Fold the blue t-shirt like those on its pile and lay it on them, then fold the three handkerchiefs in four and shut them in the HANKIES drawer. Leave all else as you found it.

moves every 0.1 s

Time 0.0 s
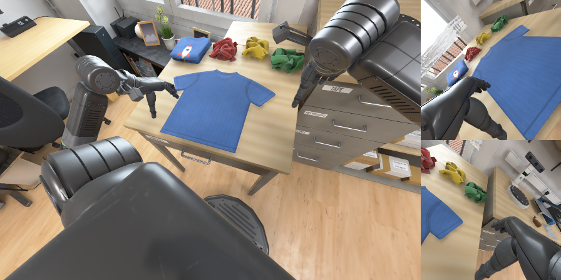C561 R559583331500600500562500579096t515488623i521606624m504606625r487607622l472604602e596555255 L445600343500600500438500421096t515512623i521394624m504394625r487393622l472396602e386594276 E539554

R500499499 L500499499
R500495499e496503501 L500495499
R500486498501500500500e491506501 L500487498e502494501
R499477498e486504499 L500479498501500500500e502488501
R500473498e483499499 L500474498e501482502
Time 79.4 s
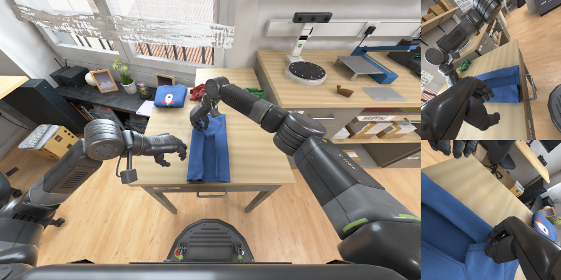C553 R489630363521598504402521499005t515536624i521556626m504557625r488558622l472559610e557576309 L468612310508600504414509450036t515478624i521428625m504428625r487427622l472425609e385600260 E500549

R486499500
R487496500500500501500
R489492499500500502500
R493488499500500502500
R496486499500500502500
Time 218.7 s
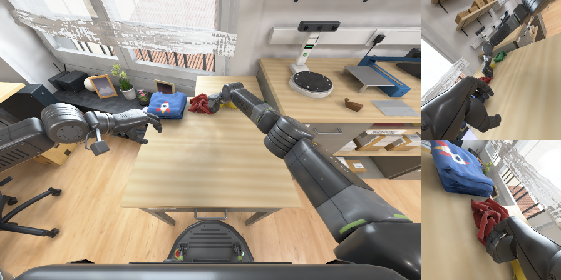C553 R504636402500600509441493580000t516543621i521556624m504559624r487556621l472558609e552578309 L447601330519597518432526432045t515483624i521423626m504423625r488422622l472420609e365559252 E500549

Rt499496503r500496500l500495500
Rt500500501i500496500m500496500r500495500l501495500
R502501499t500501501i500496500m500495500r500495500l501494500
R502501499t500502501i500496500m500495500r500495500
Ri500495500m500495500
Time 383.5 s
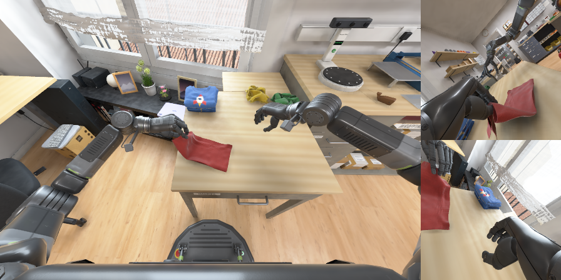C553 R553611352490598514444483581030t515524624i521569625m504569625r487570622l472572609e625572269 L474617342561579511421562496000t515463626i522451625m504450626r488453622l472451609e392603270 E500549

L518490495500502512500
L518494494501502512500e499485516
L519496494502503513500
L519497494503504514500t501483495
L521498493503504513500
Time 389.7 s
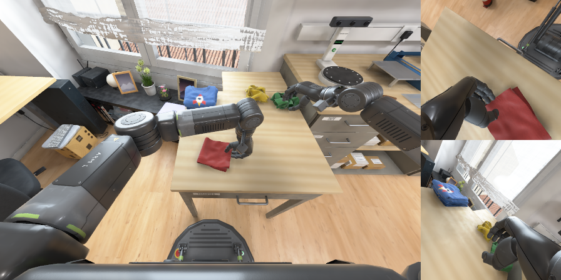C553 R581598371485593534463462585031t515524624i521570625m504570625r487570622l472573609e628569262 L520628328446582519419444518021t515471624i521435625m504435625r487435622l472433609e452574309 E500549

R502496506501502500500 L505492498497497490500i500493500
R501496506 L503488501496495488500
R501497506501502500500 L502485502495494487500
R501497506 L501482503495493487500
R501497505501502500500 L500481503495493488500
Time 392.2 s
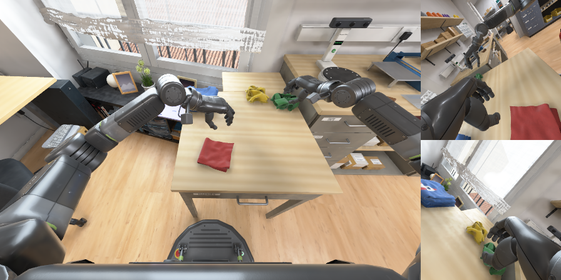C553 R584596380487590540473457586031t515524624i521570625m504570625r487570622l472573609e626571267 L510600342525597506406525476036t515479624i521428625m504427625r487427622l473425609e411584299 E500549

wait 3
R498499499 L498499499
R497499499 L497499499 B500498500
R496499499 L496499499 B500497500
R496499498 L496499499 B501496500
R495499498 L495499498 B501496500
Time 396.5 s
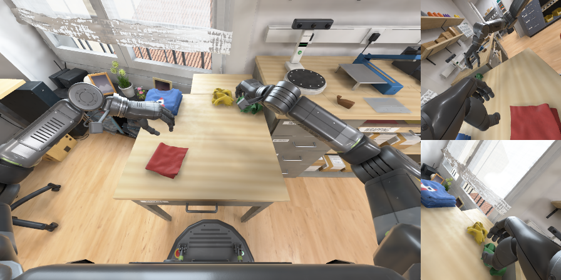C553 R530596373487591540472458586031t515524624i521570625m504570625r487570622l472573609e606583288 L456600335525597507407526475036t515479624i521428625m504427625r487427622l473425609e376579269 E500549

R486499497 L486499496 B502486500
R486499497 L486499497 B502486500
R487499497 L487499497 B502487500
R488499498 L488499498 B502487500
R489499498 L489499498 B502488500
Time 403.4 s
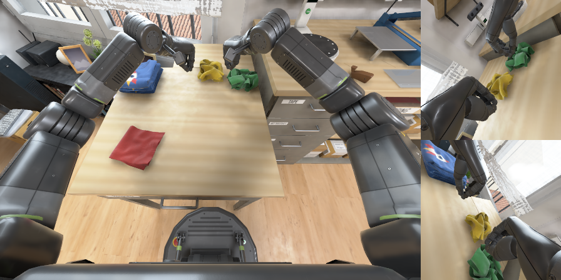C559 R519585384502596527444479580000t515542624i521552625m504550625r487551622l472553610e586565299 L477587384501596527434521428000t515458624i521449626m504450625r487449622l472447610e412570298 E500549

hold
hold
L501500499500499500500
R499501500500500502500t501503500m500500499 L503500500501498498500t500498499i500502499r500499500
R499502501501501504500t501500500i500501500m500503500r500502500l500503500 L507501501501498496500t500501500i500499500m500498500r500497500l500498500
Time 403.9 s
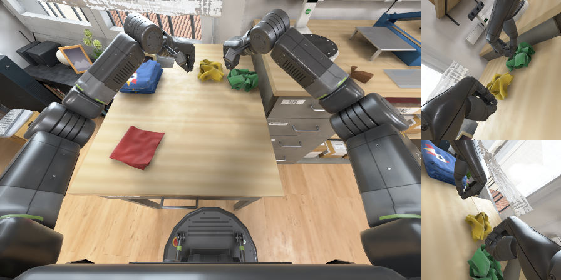C559 R519586384501596527444478580000t515542624i521552625m504550625r487551622l472553610e586565299 L478588384502596527435522427000t515458624i521449626m504450625r487449622l472447610e413571298 E500549

R499504503502501506500t500494500i500506500m500508500r500507500l500506500 L511502502501497494500t500506500i500490501m500493500r500492500l501495500
R499505504503502508500t500496500i500503500m500505500r500505500l500505500 L513502504502496492500t500504500i500495500m500495500r500495500l500495500
R499505505503502509500t500491500i500507500m500508500r500508500l501507500 L513504505502495491500t501508501i499492500m500491501r500492500l500493500
R499506505502502509500t500496500i500503500m500503500r500503500l501504500 L512504505502495491500t500503501i500499500m500497501r500497500l500496500
R499505505502502509500t500492500i500508500m500508500r500508500l500507500 L512504505503495491500t500507500i500494499m500492500r500493500l500493500
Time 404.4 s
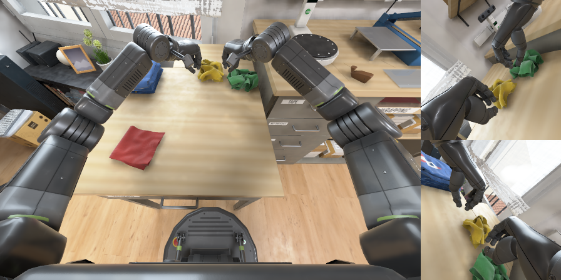C559 R517588387489594531450468581009t515535624i521559625m504559625r487559622l473561609e587571298 L484590387513594530444532423010t515466624i521441626m504441625r487440622l472439610e416576298 E500549

R499506505503502509500t500497500i500503500m500503500r500503500l500503500 L511504505503495491500t500502500i500499500m500498500r500498500l500497500
R498506505503502509500t500493500i500507500m500507500r500507500l500508500 L510505505502495491500t500507500i500493500m500493500r500493500l500493500
R498507506503502509500t500497500i500503500m500503500r500503500l500503500 L509505506502495491500t500502500i500498500m500498500r500498500l500498500
R498506506503501509500t500493500i500507500m500507500r500507500l500507500 L508505506503495491500t500507500i500493500m500493500r500493500l500493500
R499507506503501508500t500497500i500503500m500503500r500503500l500502500 L507505506503495491500t500501500i500499500m500499500r500499500l500499500
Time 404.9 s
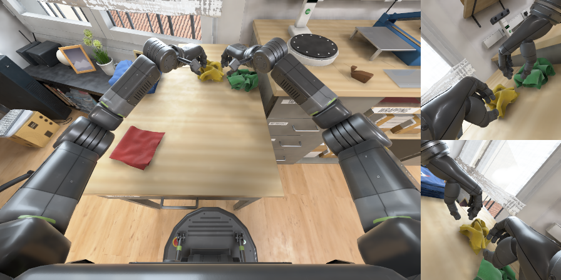C559 R516592391475590536459457580023t515528624i521566625m504566625r487567622l472568610e587577295 L490592391525590536458544420021t515471624i521435626m504435625r487434622l472433610e419582296 E500549

R499507505503501507500t500493500i500507500m500507500r500506500l500507500 L506506506503496492500t500506500i500493500m500494500r500494500l500494500
R498507506504501507500t500497500i500503500m500503500r500503500l500503500 L505506507503497493500t500502500i500498500m500499500r500499500l500498500
R498508506504501506500t500493500i500506500m500506500r500506500l500507500 L504507507504497494500t500507500i500493500m500493500r500493500l500493500
R498508506504501506500t500497500i500502500m500502500r500503500l500503500 L505508507504498494500t500502500i500499500m500499500r500499500l500498500
R499508507504501506500t500494500i500506500m500506500r500506500l500506500 L504509508504498494500t500507500i500494500m500494500r500494500l500494500
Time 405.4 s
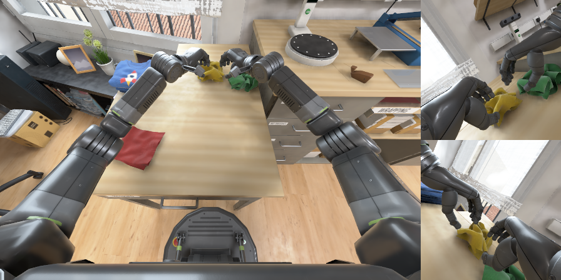C559 R515596395465584542466447578039t515520624i521574625m504574625r487574622l472576610e586583294 L493596395534584543469553421035t515478624i521428626m504428625r487427622l472425610e423588295 E500549

R499508507504501506500t500497500i500503500m500503500r500503500l500502500 L503508508504498494500t500502500i500499500m500499500r500499500l500499499
R498508507504501505500t500494500i500506500m500506500r500506500l500506499 L503509508504497494500t501507500i500493500m500493500r500493500l500494499
R498508507504500505500t501497500i500502500m500502500r500502500l500502499 L503509508504497494500t501501500i500499500m500498500r500499500l500499500
R498508507503500505500t501494500i500505500m500505500r500505500l500506500 L501508508504498495500t500506500i500494500m500493500r500493500l500493500
R497508507503501505500t500498500i500502500m500502500r500502500l500502500 L500506508504498496500t500501500i500499500m500499500r500499500l501498500
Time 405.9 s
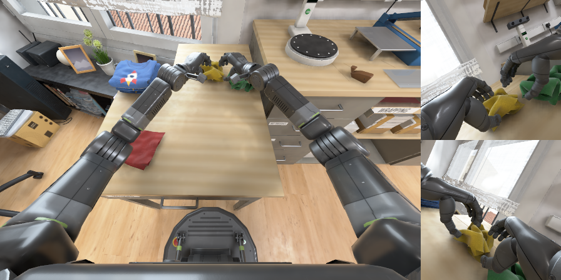C559 R514601400457577547473439575050t515514624i521579625m504579625r487580622l472582609e583586293 L495601400540577550478561424045t515483624i521423626m504423626r487423622l472420609e428593293 E500549

R495507508t500497500i500503500m500503500r500503500l500503500 L499506507502499497500t500506500i500494500m500495500r500494499l501494500
R495506509 L499506507
R495503508 L499504507l500497500
R496504507 L498504506
R496503506 L498504505
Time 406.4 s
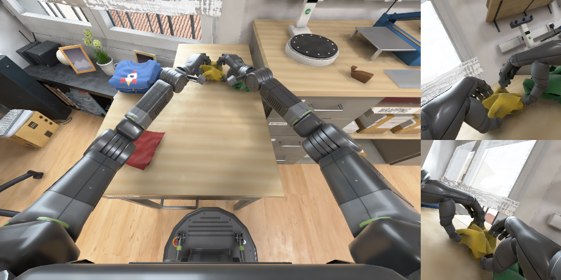C559 R512605404456575549475437574055t515512624i521582625m504582625r487583622l472585609e578585295 L495604405542575551480563425056t515489624i521418626m504418626r487417621l473415609e430591294 E500549

R496503505 L498504505
R498502503 L498502504
R499500502 L498500503
R499500500t500499501
hold
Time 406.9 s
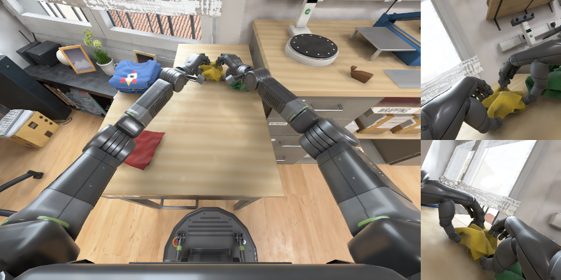C559 R511606407456575549475437574055t515512624i521582625m504582625r487583622l472585609e576583297 L494606407542575551480563425056t515488624i521418626m504418626r487417621l473415609e431589296 E500549

Rt499498501 L500500498
Lt499501500
Rt499497500 L500500499
Rt499496500 L500499502t499502500
R499501498 L499498503
L499499502t499503501
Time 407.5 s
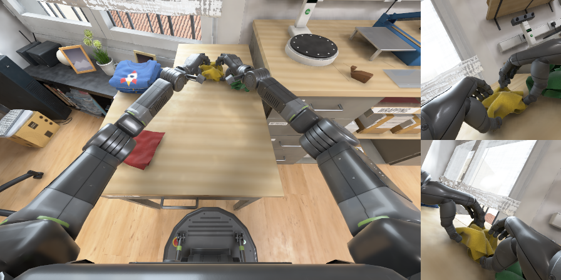C559 R511606407456575549475437574054t515513625i521582625m504582625r487583622l472585609e576583298 L494606408542575551480563425055t515488624i521418626m504418626r487417621l473415609e431588297 E500549

Rt499496500
Rt499495500 L500501499t499503500
R499502498 L500502499
R499502495500500499500 L500502496500500501500
R498502492499500498500 L499502493500500502500
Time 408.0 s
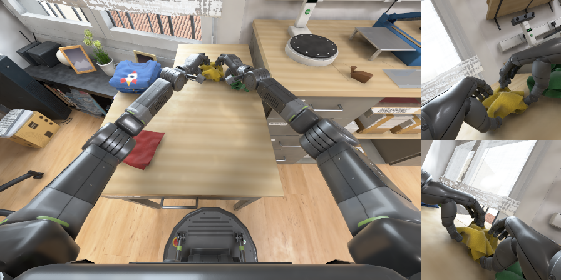C559 R511606407456575549474437574054t515513625i521582625m504582625r487583622l472585609e576583297 L493606408542575551480563425055t515487624i521417626m504418626r487417621l473415609e431588297 E500549

R498502487499500498500t500494499 L498501487500501503500t499505500
R497502482499500498500t500492499 L497501482499501503500
R497502477499501497500 L496501478499500503500t499506500
R498501475499501497500t500492500 L496501475499500502500t499507500
R498501474 L495501473499501503500
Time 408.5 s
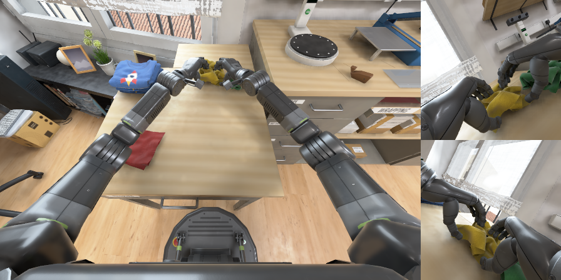C559 R509606398460578548472440575055t515512624i521582625m504582625r487583622l472585609e579592292 L492606399538578550476561424054t515487624i521417626m504418626r487417621l473415609e426595291 E500549

R498501474500500498500t500492500e509514487 L495501473t500508500
R498502475499501497500e509512488 L495501475499501502500
R500502477499501497500t500493500e508511489 L494501477499501503500e484506489
R499499504500499501500t500494501e498497503 L499499500500500500500t500502500
Re495493507 Lt500502500
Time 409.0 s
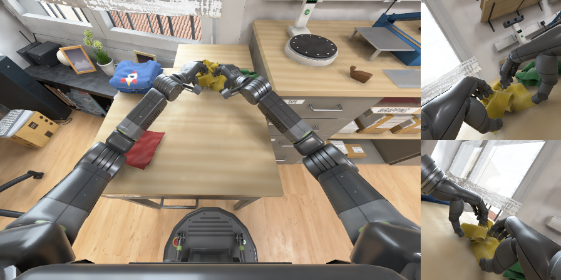C559 R509606390462579548471441575058t516509624i521582625m504582625r487583622l472585609e582596288 L491606393537579549474560424058t515491624i521417626m504418626r487417621l473415609e422598289 E500549

Rt499496501 L500499500
Lt500501500
Rt498498500
Rt498498500 Lt500501500
Rt498499499 Lt499500500
Lt500499500e497496502
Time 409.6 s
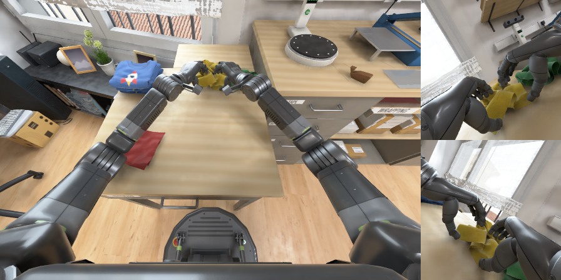C559 R509605391461579547471441575058t516509625i521582625m504582625r487583622l472585609e582595288 L491606393537578550474560424058t515490624i521417626m504418626r487417621l473415609e422598288 E500549

Rt498499499 Le489487506
Rt498499500 Le484479509
Rt498499500 Le484475510
Le486474510
Rt498500500 Le488475509
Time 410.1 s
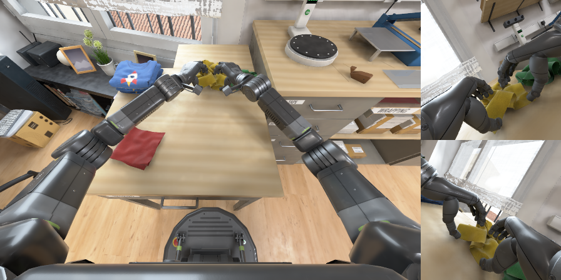C559 R509606391461579547471441575057t515510624i521582625m504582625r487583622l472585609e582595288 L491606393537578550474560424057t515490624i521417626m504418626r487417621l473415609e415588292 E500549

Le490475509
Le492475509
Rt499499500 Le494475508
Le496476508
Rt500499500 Le498476508
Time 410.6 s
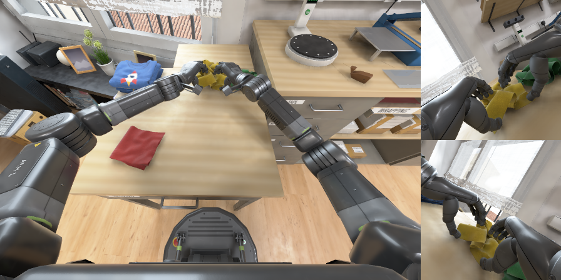C559 R509606391461579547471441575056t514511624i521582625m504582625r487583622l472585609e582595288 L491606393537578550474560424057t515490624i521417626m504418626r487417621l473415609e410576296 E500549

Le499481506
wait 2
Rt500498500
hold
Rt501498500
Re503493503
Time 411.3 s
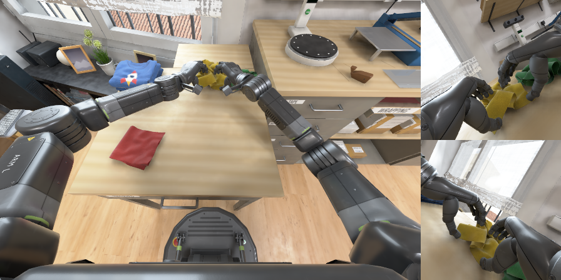C559 R509606391461579547471441575056t514511624i521582625m504582625r487583622l472585609e582595288 L491606393537578550474560424057t515489624i521417626m504418626r487417621l473415609e410571297 E500549

Re510484506
Re513478509
Re513477509
Re511476509
Re508476508
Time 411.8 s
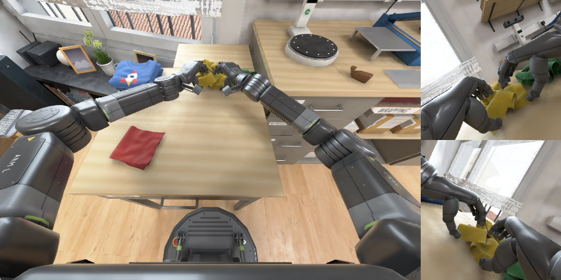C559 R509606391461579548471440575056t515511624i521582625m504582625r487583622l472585609e588585292 L491606393537578550474560424057t515489624i521417626m504418626r487417621l473415609e410571297 E500549

Re506477508
Re505478508
R500500499e503479508
Rt500499501e501482506
Rt499499501
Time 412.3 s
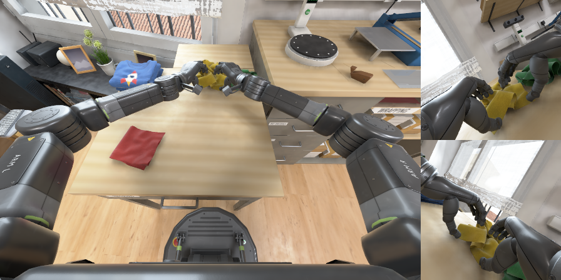C559 R509606391461579548471440575056t515511624i521582625m504582625r487583622l472585609e591574295 L491606393537578550474560424057t515489624i521417626m504418626r487417621l473415609e410571297 E500549

hold
Rt499498500
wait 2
R500501499501501499500 L500500498
R500502499 L499501497t500499500
R499502496501500499500t499497499 L497501495500501501500
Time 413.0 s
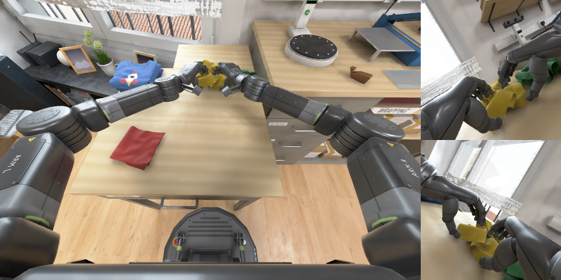C559 R509606391462579548472440575055t516512625i521582625m504582625r487583622l472585609e591574295 L491606393537578550474560424056t515488624i521417626m504418626r487417621l473415609e410571297 E500549

R499502494500499498500 L496501492499501502500t500501500
R500502489500499497500 L494500488499501503500
R501500485499500497500t499493500 L493499484499501503500t500503500
R501501481499500498500t499493500e510498496 L492499482499501502500t500504500
R500500479499499498500t499492500 L492499481499501502500
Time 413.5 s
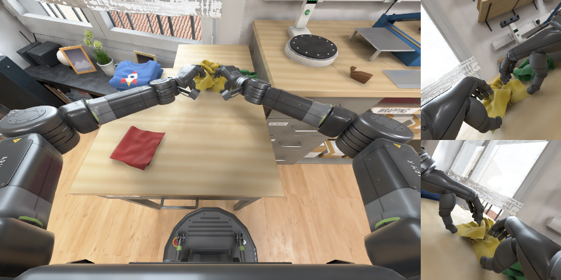C559 R509606386464581547469442575054t515513624i521582625m504582625r487583622l472585609e594573294 L487606386535581548470558424055t515488624i521417626m504418626r487417621l473415609e404569294 E500549

R501501479499499497500 L490500481499501503500t500504500
R501501480499500497500t500492500 L490500481499501503500
R502501481499500497500 L490500482499502502500e487491493
R503502482499499497500t500492500 L490500483499502502500
R505502483499498498500 L490500483499502503500t499505501
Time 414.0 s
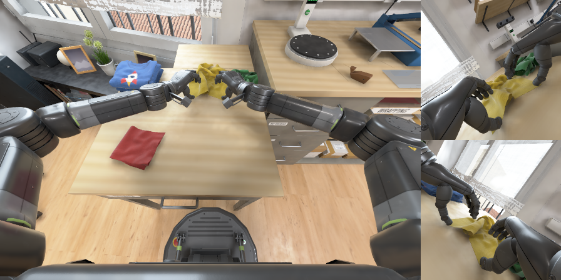C559 R511606376468583546465445576055t515512624i521582625m504582625r487583622l472585609e600572291 L482607377532583546466555424056t515488624i521417626m504418626r487417621l473415609e396565290 E500549

R505502482499498498500t500492501 L489500483499502503500
R506502482499499497500 L489500483499502502500
R507502483499499497500t500491501 L488501483499501502500t499505500
R507502484499499497500 L489501484499501503500
R507502484499499497500 L490501485499502503500t499506499
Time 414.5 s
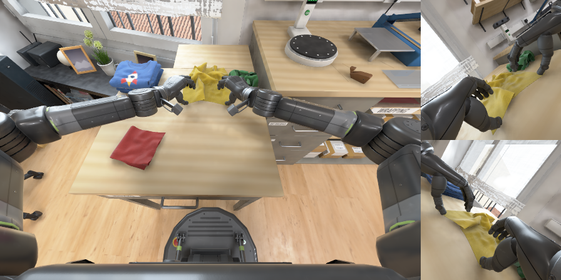C559 R514606368471585544461447576055t515512625i521582625m504582625r487583622l472585609e605570288 L476607368529585544462552424055t515488625i521417626m504418626r487417621l473415609e389562285 E500549

R507503486500499497500t499490499 L492501486500502503500
R507503487500499497500 L493500486500501503500t500506499
R507503488500499496500 L494500487500501503500
R506502489500499496500 L495500489500501503500
R504502493t499490500 L497500493
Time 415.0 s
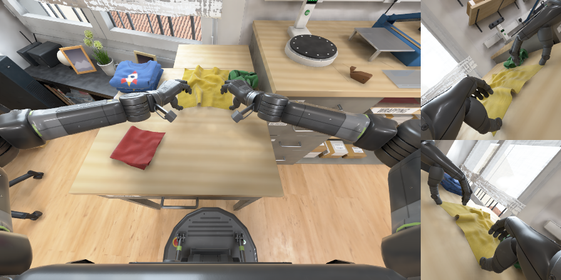C559 R517607362475587544457450575056t515511624i521582625m504582625r487583622l472585609e609568285 L472607362526587543457550425057t515490624i521417626m504418626r487417621l473415609e384560281 E500549

L499500497
hold
hold
R501503496 L498500497
R501503494 L494500495t500504501
R501503493e503501498 L492500495
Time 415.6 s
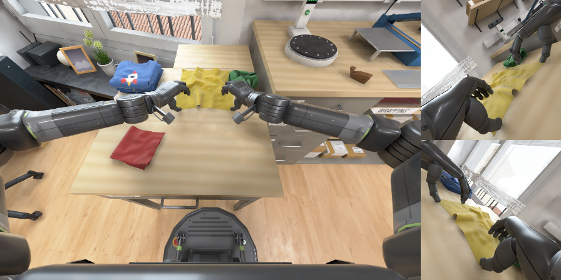C559 R518607360476587543457450575056t514511625i521582625m504582625r487583622l472585609e610568284 L471607360525587543457550425057t515490624i521417626m504418626r487417621l473415609e383560280 E500549

R501502493t501491499e502500498 L492500495
R501502494e502502497 L492500495
R501502494e502503497 L493500495
Re501503498 L495501497
Rt501493500
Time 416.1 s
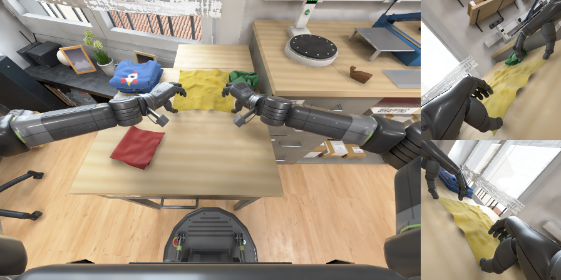C559 R519607358476587543457450575057t514510624i521582625m504582625r487583622l472585609e611567283 L467607358525587543457550425056t516489625i521417626m504418626r487417621l473415609e380559277 E500549

hold
Rt501493500
Rt501494500 L500500500t498504499 B499500500
B491500500
B477500499
B462500499
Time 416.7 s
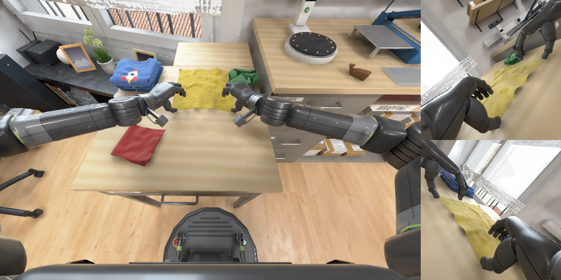C559 R519607357476587543457451575054t514513624i521582625m504582625r487583622l472585609e611567283 L467607357525587542457549424054t513487624i521417626m504418626r487417621l473415609e380559276 E500549

Rt503491501 B451500499
Lt501507500 B444501499
L501500499501500500500 B443501499
B449500499
Lt501501501 B460500499
